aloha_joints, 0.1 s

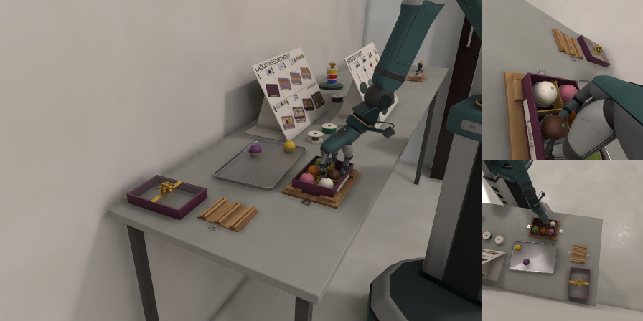R joints 34 31 130 -18 -5, 457 -252 45, -3 -4 -100, 87 -50 -1, 23, tips 15 21 124, 15 73 126, 7 44 63. Torso joints 643. Base. Camera 1255 293 548, -58 -69 -44, -76 65 -3
[0.592, 0.545, 2.265, -0.311, -0.088, 0.24, 0.015, 0.021, 0.124, 0.015, 0.073, 0.126, 0.007, 0.044, 0.063, 0.643, 0.000, 0.000, 0.000]

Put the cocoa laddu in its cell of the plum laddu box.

[0.592, 0.545, 2.266, -0.310, -0.088, 0.26, 0.015, 0.019, 0.124, 0.015, 0.074, 0.126, 0.007, 0.045, 0.063, 0.643, 0.000, 0.000, -0.001]
